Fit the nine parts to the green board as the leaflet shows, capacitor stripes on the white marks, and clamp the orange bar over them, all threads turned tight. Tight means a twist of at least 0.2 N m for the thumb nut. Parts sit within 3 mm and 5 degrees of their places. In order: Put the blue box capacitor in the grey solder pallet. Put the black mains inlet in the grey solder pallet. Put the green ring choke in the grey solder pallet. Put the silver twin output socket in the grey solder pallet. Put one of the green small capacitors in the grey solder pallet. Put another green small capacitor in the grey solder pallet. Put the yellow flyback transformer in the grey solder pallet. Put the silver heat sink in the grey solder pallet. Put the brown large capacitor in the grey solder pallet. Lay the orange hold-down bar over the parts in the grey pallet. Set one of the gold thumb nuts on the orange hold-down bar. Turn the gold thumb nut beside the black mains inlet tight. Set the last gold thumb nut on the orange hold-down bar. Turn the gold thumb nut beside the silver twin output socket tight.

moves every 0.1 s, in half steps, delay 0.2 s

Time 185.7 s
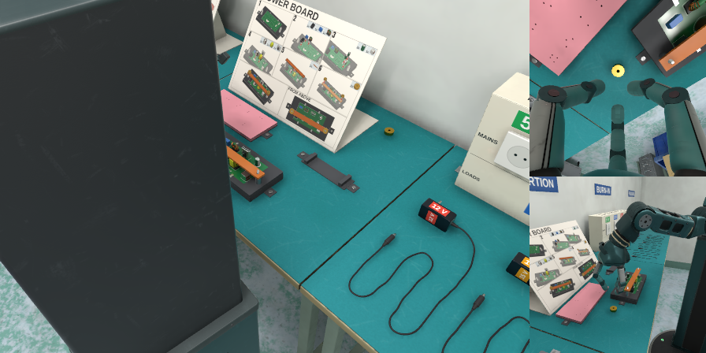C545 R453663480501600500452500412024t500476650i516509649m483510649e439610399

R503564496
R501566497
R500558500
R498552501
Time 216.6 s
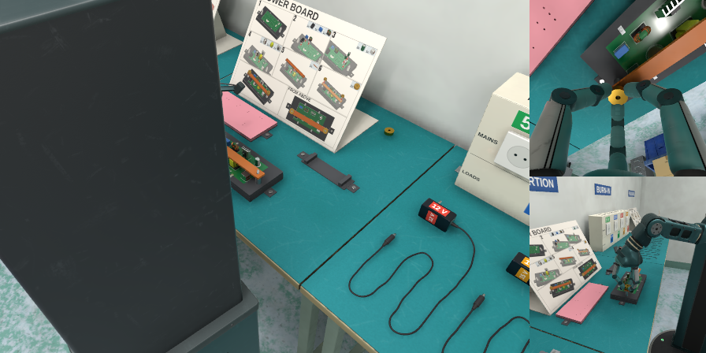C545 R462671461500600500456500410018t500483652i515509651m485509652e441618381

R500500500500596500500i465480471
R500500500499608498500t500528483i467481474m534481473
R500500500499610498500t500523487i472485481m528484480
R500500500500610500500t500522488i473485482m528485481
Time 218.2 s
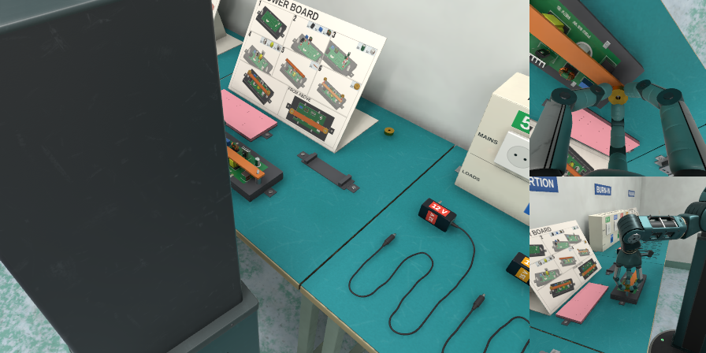C545 R462671461501600499420501561018t500483651i516509651m485509651e441605407

Ri464481471m536481471
Ri464481471m536481471
Rt500515492i479489488m521489488
Rt500499500i499500500m501500500
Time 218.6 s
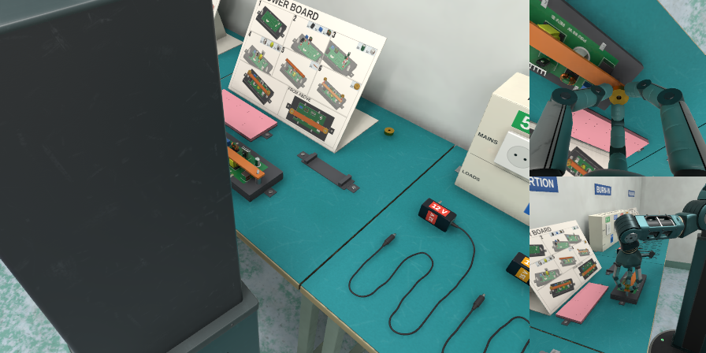C545 R463671461501600499423501564018t500484651i516509651m485509651e441605407

R498500501t500499500i501500500m499500500
Rt500499500m499501500
Rt500499499i501501499m499501499
Rt500498499i501501499m498501499
Rt500495500i504503500m495503500
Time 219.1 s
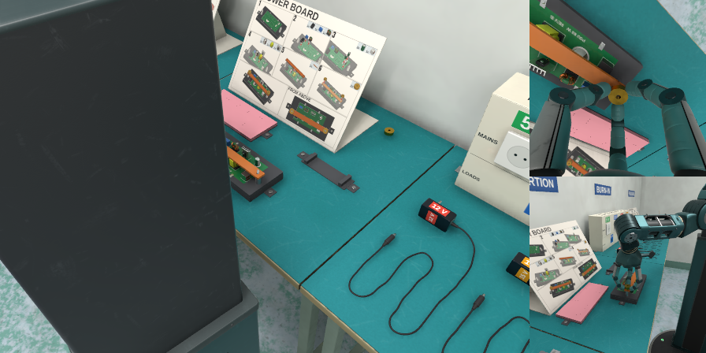C545 R462671461501600499424501565024t500480652i518511652m482510652e441605408

Rt500494501
Ri503502501
hold
Rt500498501
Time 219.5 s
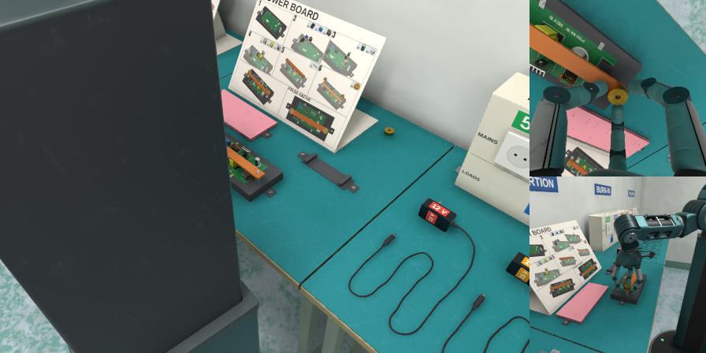C545 R462671461501600499424501565034t500475652i522513652m478513652e441605408

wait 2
R500498500t500501500i498499500m501499500
R500496500500494500500t500506498i492496497m507496498
R500494500501470502500t500511496i486492494m513493495
R500496500501444502500t500499501i501501501m499500501
R500498500500430500500i505503502
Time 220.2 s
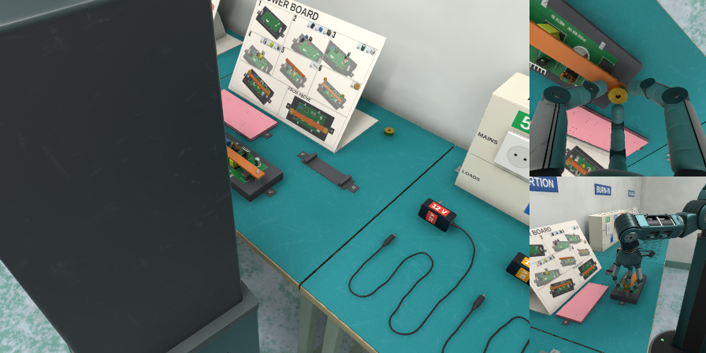C545 R462670461500600499418500558023t500480651i517510651m483510650e441606406

R499498498500426500500t500494502i506503502m493504503
R499500498502426499500t500498501i503502501m497502501
R500502500502432499500i501500500
R500504500500458500500t500501500
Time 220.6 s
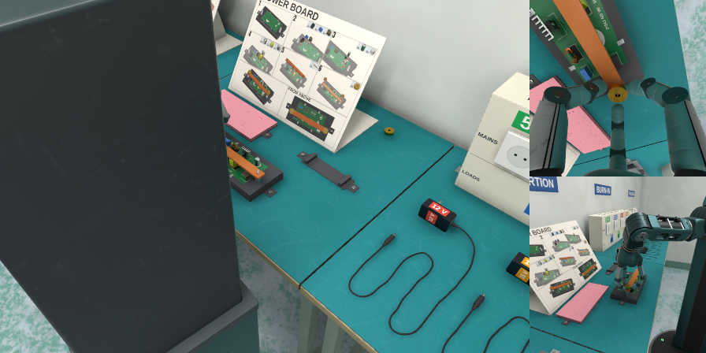C545 R462670461500600500400500509034t500474653i522513653m478513653e439611397

R500506500500484500500
R500506500
hold
hold
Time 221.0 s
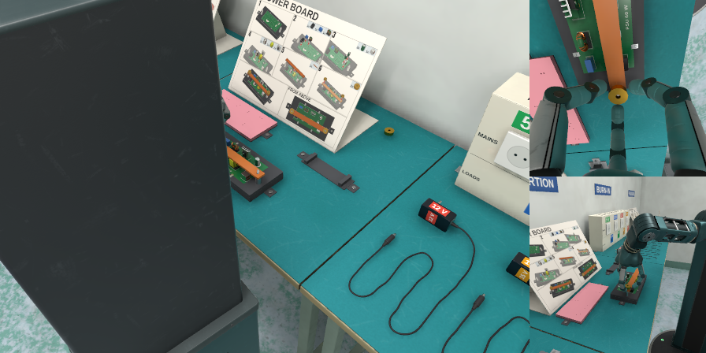C545 R462671461500600500401500490033t500475653i522513652m478513653e439613393

hold
Rt500506500i496498500m505497500
hold
Rt500506500i496498500m505497500
Rt500506500i496498500m505497500
Rt500501499i496498500m505497499
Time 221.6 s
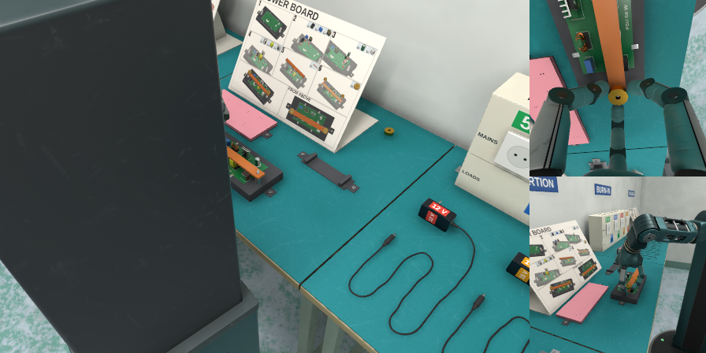C545 R462671461500600500401500490025t500480653i519511652m482510653e439613393

Rt500507497i493496497m508496496
Rt500519490i478488487m522487486
Rt500530482i467481474m534480473
Rt500533478i464479469m537479468
Rt500532479
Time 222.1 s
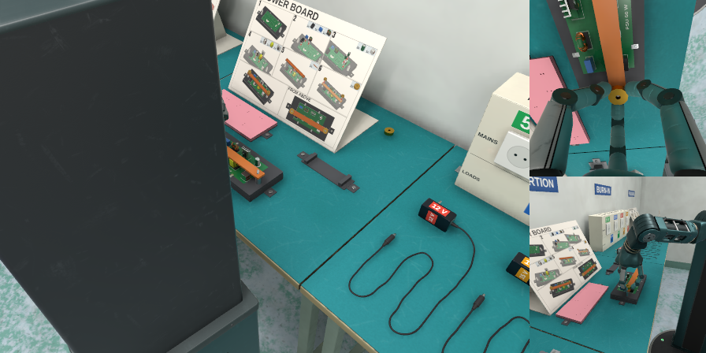C545 R462671461500600500400500490019t500483653i516509652m484509652e439613393

Rt500531480m536479469
hold
Ri465479471
hold
hold
R498496501
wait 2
R498496501500530500500
R498496501500560500500
R498496501500576500500
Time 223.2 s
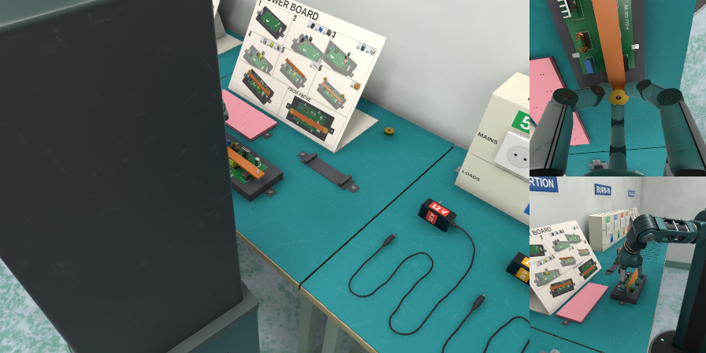C545 R462671461500600500400500498018t500483652i516509652m485509652e439612395

R498496496500574500500i463479470m534480471
R495496494497550499500i461477468m531482474
R495496489497522499500i460476467m528484477
Ri459475467m526485479
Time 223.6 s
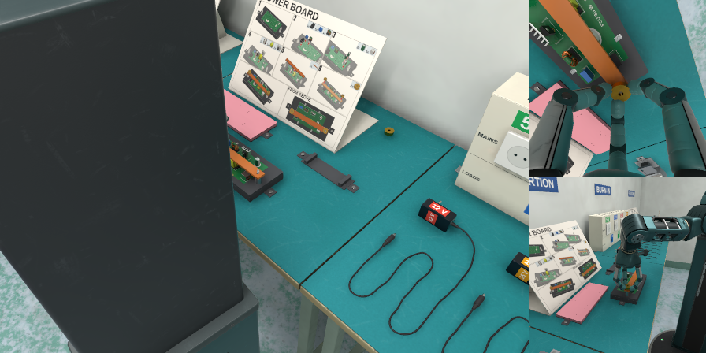C545 R463671463501600501409501541017t500483652i521512653m491505649e440608403

R493496486i459475466m526486479
R493496486497510504500i459475466m526486479
R494496487497532504500t501531479i459474466m526486479
R493496486497554504500t501531480i459474466m526487480
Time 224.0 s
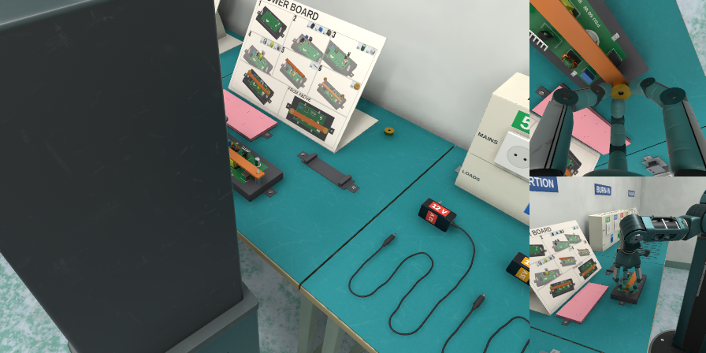C545 R463671463502600501410501543017t500483652i521512653m491505649e440608403

R492498484496544502500t501532479i459473465m524488481
R491498480i458476467m526485476
R491498482496508502500
hold
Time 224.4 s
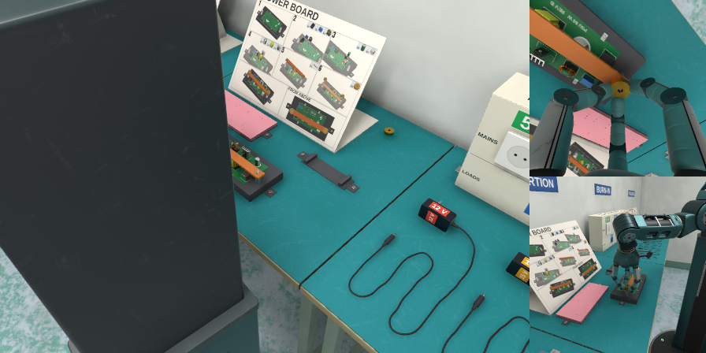C545 R463671463501600501422500563015t500484652i521512654m494504648e441605408

Rt500523486i466481477m521488482
Rt500508496i487493494m508496495
Rt500499500i501500500m499500500
Rt500499500m499501500
Rt500499500i502501500m499500500
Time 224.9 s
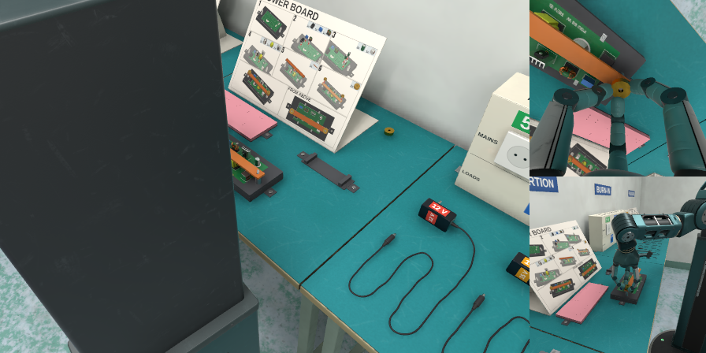C545 R463671463500600501423500564016t500484652i522513654m493504648e442604408

Rt500499499i502501500m500500499
Rt500496499i505503500m497502499
Rt500493499i503502499m493504500
Rt500493500i500500499m491505501
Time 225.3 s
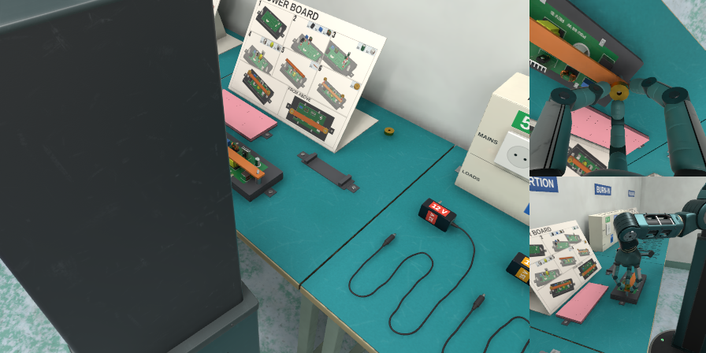C545 R463670462501600501424500564025t500480652i524514654m486508651e441605408

Rt500497500i497498499m490506502
Rm496503501
Rm499501501
hold
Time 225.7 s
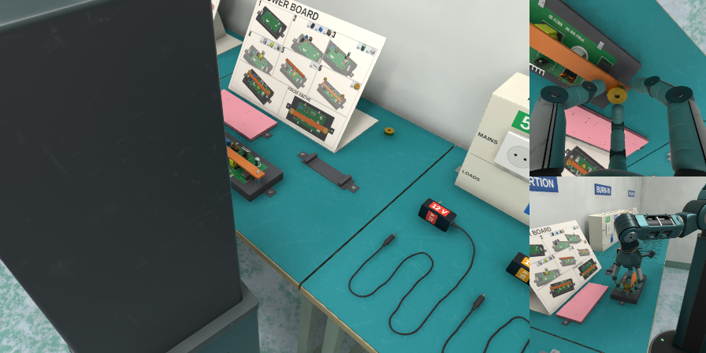C545 R462671461500600500424500564038t500473652i524514653m477513652e441605407

hold
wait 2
R500502500
hold
hold
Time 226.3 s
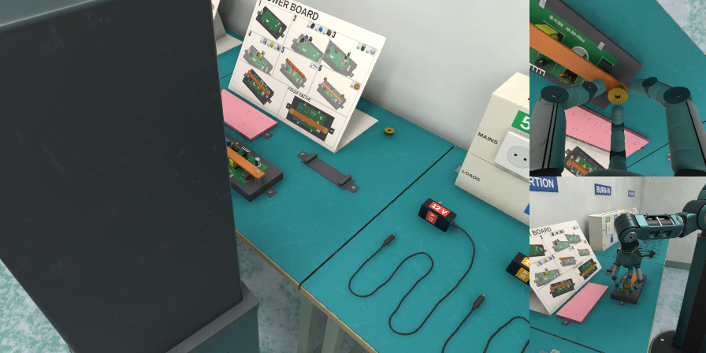C545 R462671461500600500424500565036t500474652i523513653m477513652e441605407

Rt500500501
hold
R500498500
R500486500504500498500
R499472498510500498500
R499468498523500493500
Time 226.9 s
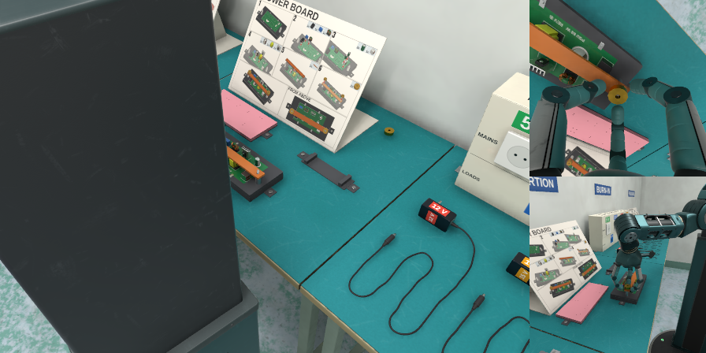C545 R462670461500600500424500565036t500474653i523513653m477513652e441605407

R497472495534500493500
R499472494540500490500
R499474494540500490500
R498484496526500494500
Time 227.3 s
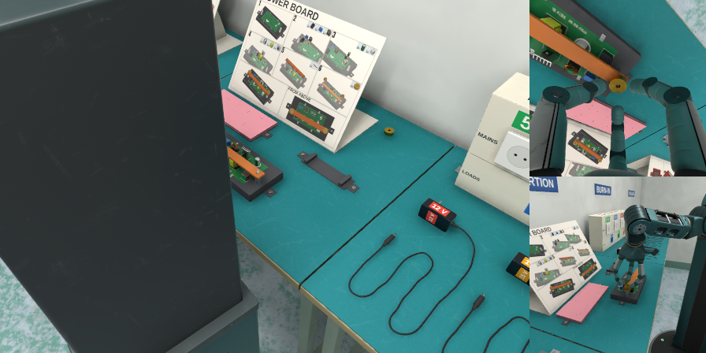C545 R462664461505598519423492564036t500474653i523513653m477513652e439613394

hold
hold
hold
hold
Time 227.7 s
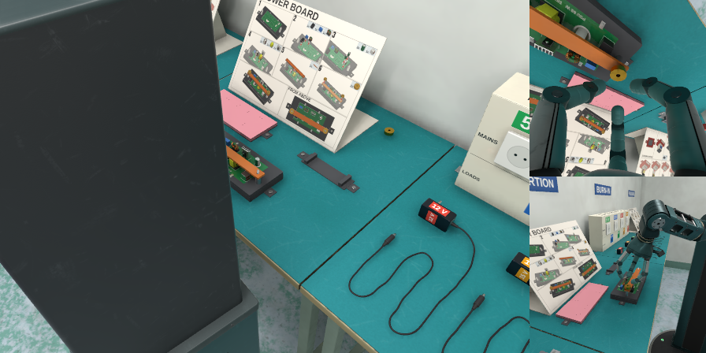C545 R462661461509594533423485562036t500474653i523513653m477513652e438615388

hold
B500500498
B499500491
B498500482
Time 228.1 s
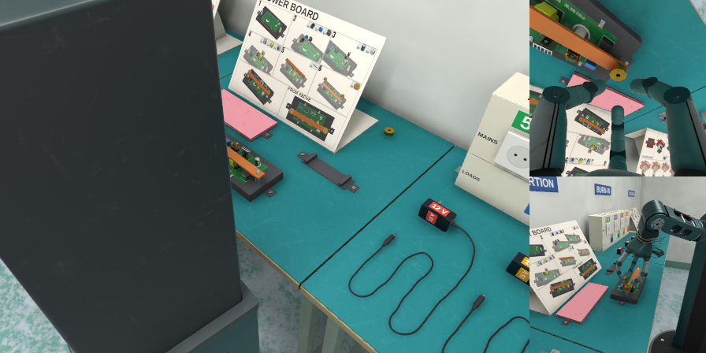C545 R462661461508594533423485562036t500474653i523513653m477513652e438615388

B496500472
R504500500 B495500462
B494500453
B493500445
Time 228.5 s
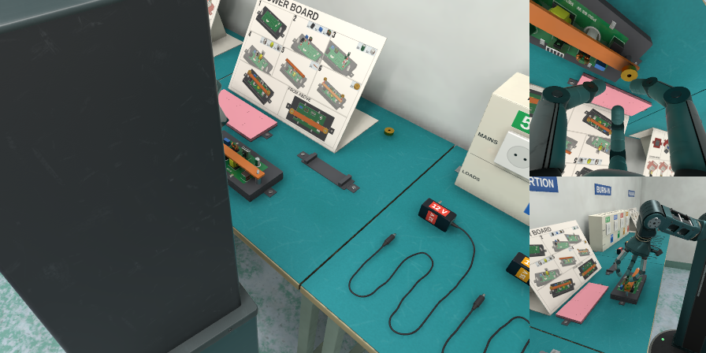C545 R470661459510594532427485567036t500474653i523513653m477513652e443615387

B492500439
B491501432
B490501427
B490501423
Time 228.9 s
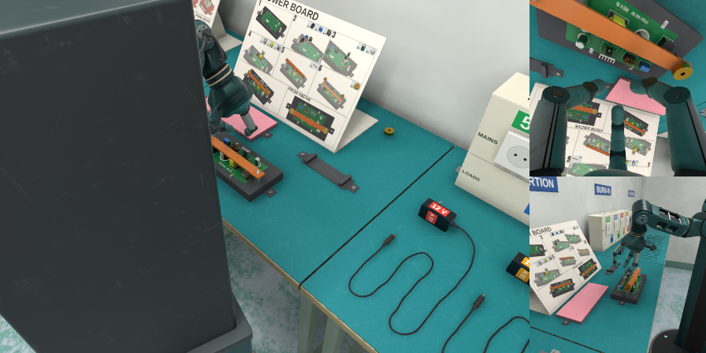C545 R491661451516594530439485578036t500474653i523513653m477513652e453615385

B489501419
B489501417
B489501415
R501498497 B489501416
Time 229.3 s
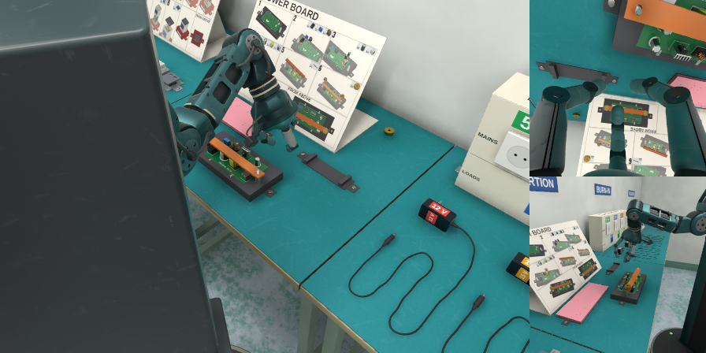C545 R517661435522594526458485589036t500474653i523513653m477513652e465615379

B489501417
R500500500 B489501419
B490501423
B490501427
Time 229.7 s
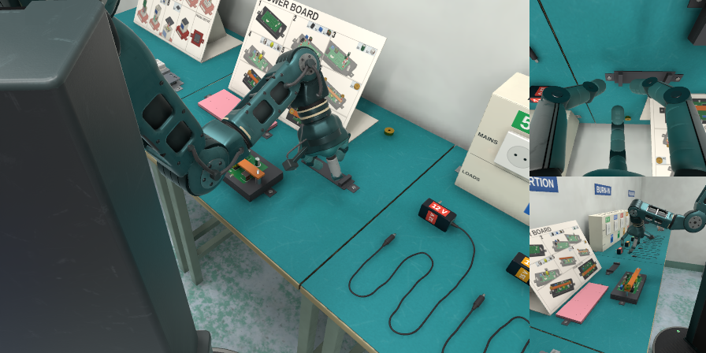C545 R540661411528594520481485597036t500474653i523513653m477513652e476615370

B491501433
B492501439
R498500501 B493501447
B494500455
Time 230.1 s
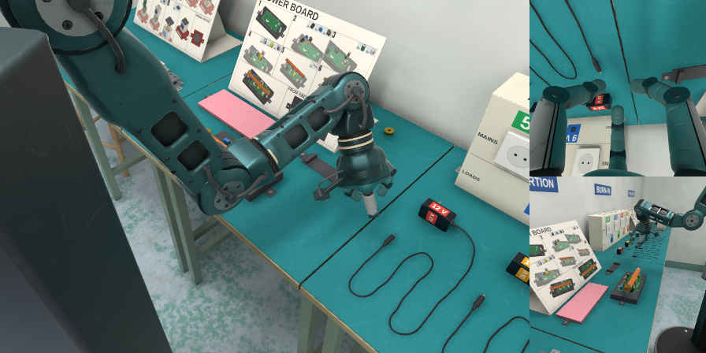C545 R554661387531594514501485599036t500474653i523513653m477513652e483615360

B495500464
B497500472
R499500503 B498500481
hold
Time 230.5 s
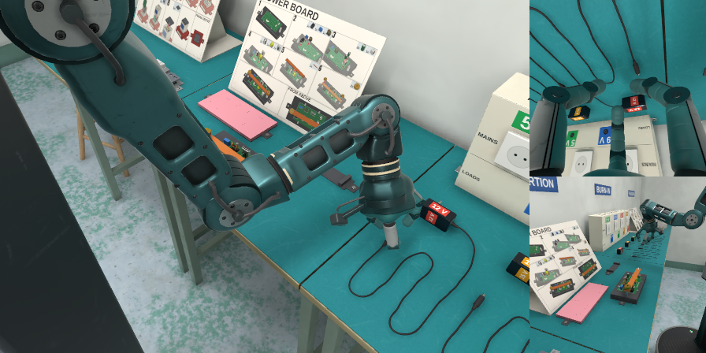C545 R560661372533594510514485598036t500474653i523513653m477513652e486615355

R499500503 B507500498
B521500500
B537500498
B548500498
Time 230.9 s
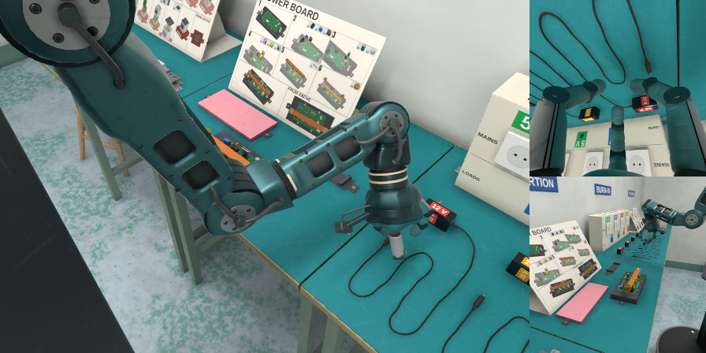C545 R562661370533594509516485597036t500474653i523513653m477513652e487615357

B551500497
B545500497
B531500498
B514500499
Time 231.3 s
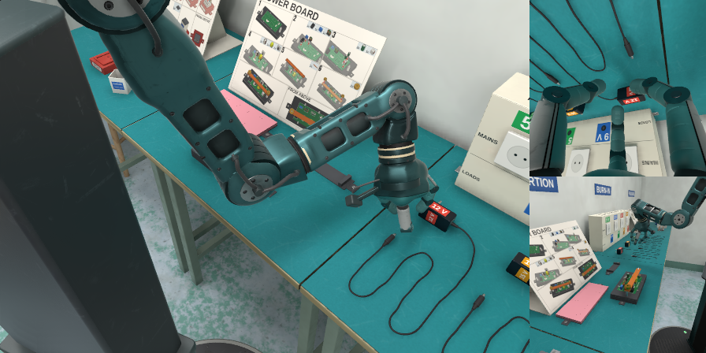C545 R570662389533594509517485597036t500474653i523513653m477513652e496615375

hold
hold
hold
hold
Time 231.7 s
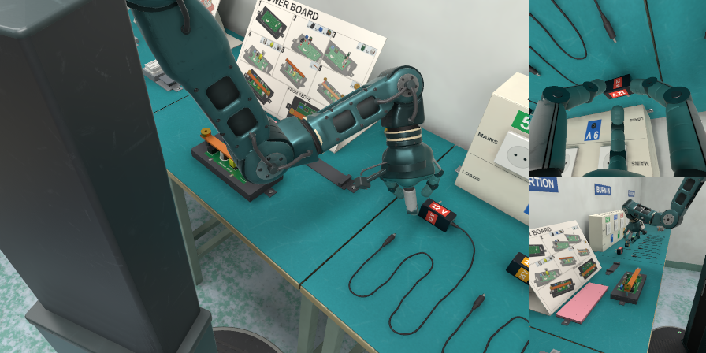C545 R572661393533594509517485597036t500474653i523513653m477513652e497615378

hold
hold
hold
hold
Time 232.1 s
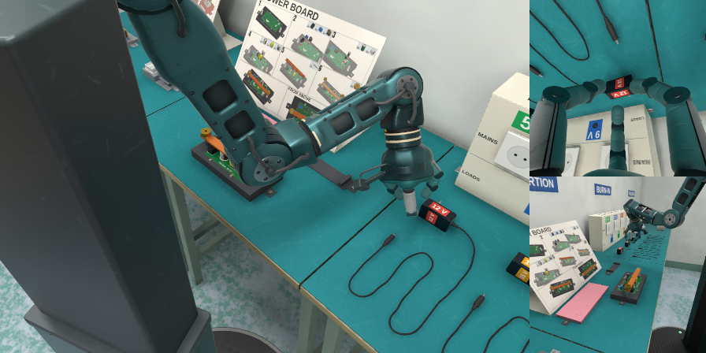C545 R573661393533594508517485597036t500474653i523513653m477513652e497615378

hold
hold
R502496513519522484500t500499500i501500500
R500492524539546470500
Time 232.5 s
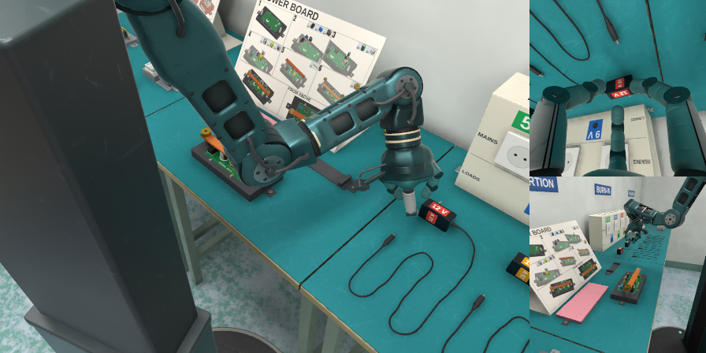C545 R572661392533594509517485597036t500474653i523513653m477513652e497615378

R497486535551558472500
R500482547556558482500
R505478557559556494500
R508476565561554502500
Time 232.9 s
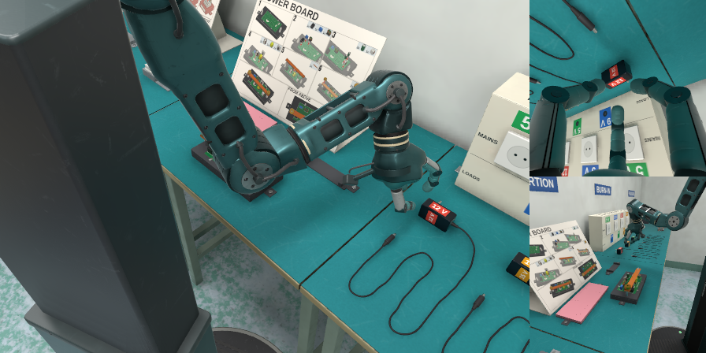C545 R573659399553583519541455579037t500473653i524514653m477513652e491618375

R512472572561552513500
R511470575563550521500
R511468575560550529500
R509468575556550533500
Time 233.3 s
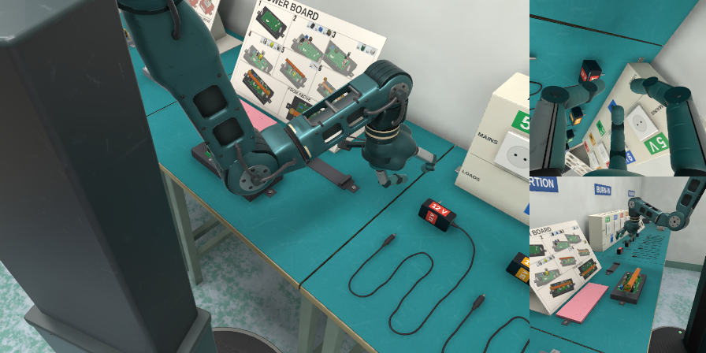C545 R575653413560574531566432532037t500473653i524514653m477513652e494617376

R510466577550550541500
R513466578546550547500
R514466582542552551500
R513466580537552551500
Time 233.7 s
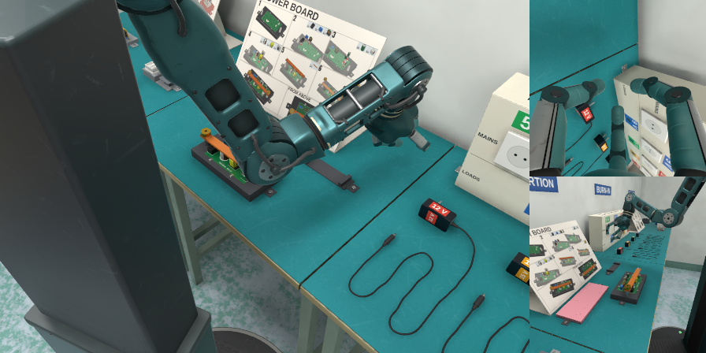C545 R576646429554575538584450479037t500473653i524514653m477513652e503613380

R512466581533556551500
R511466579529558553500
R511466579527560552500
R513466578521562550500
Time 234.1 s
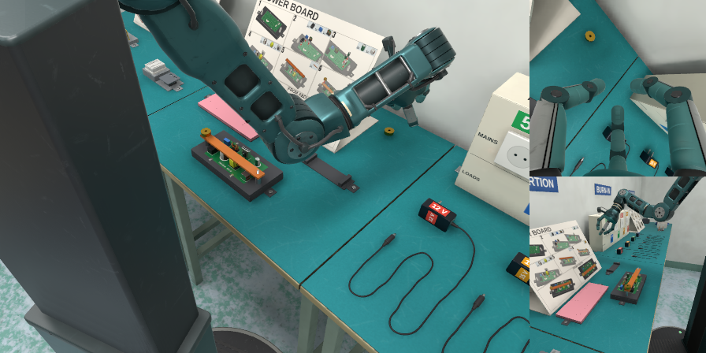C545 R579640446540583539578491438037t500473653i524514653m477513652e513606386

R512468576517564550500
R511468575512566549500
R512472567507568548500
R511474561502568546500
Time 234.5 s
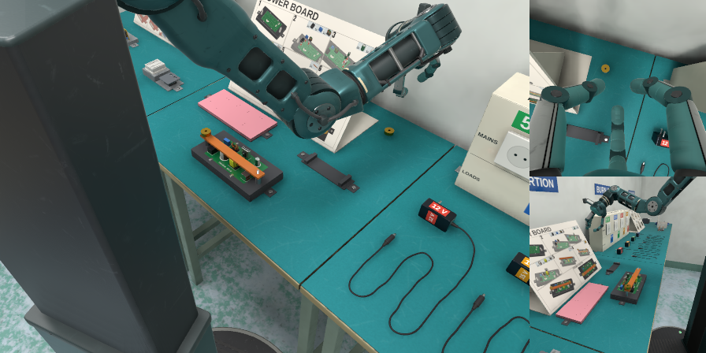C545 R580633462524590536539525411037t500473653i524514653m477513652e518599395

R508478549493566545500
R508484536486560544500
R506490522489538529500
R503496507496514511500
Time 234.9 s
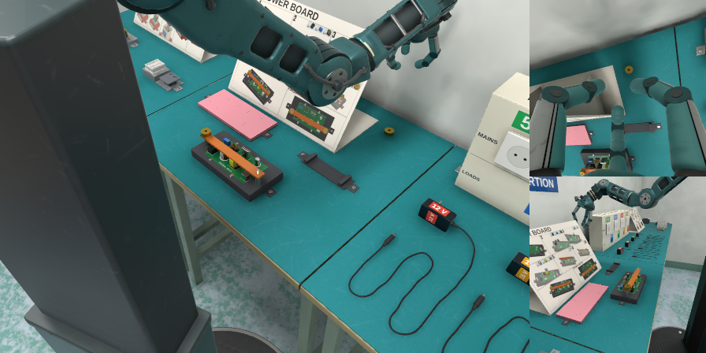C545 R582629474506596526484527405037t500473653i524514653m477513652e524588405

hold
hold
hold
hold
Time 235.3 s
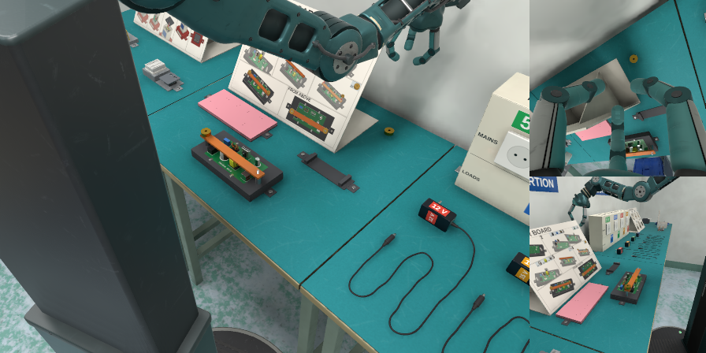C545 R582628475500597523471522407037t500473653i524514653m477513652e525586407

R500504500
R500510500e498512501
R500522500e500524500
R500532500e500534500
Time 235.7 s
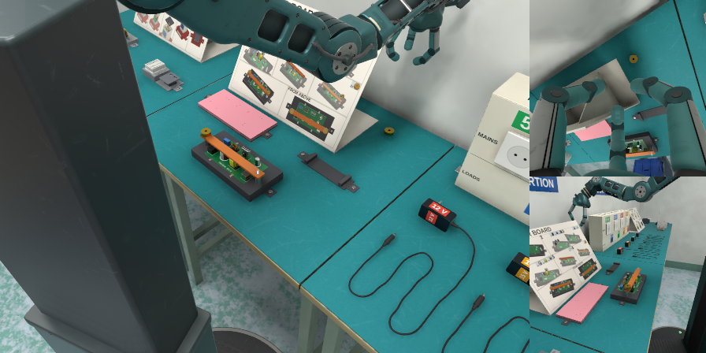C545 R582628475501597522472522407037t500473653i524514653m477513652e524587407

R500540500e500540500
R500550500e497544499
R500554500e497546499
R500550500e498546501
